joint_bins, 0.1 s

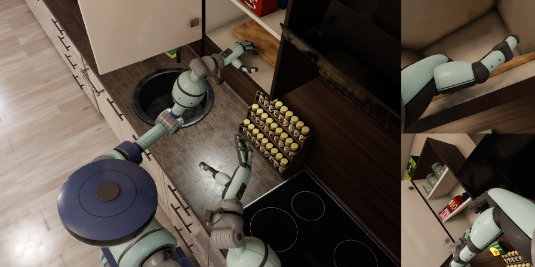R joints 101 50 -17 125 -96 67 -69, 305 -130 792, 11 99 -6, 91 -8 41, 96, tips 15 -12 123, 21 106 124, 4 106 125, -13 107 122. L joints 79 18 -14 90 17 -79 23, 713 242 629, 74 -12 -66, -67 -12 -73, 28, tips 114 -39 55, 20 -82 125, 4 -82 125, -13 -83 122. Torso joints 498. Camera -54 -583 1639, 33 51 -80, 83 -55 -1

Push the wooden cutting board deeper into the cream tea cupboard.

128 128 128 128 128 128 128 255 128 128 128 128 128 128 128 128 128 128 128 128 129 127 128 124 128 131 127 75 129 127 127 129 130 129 128 128 128 128 128 128 128
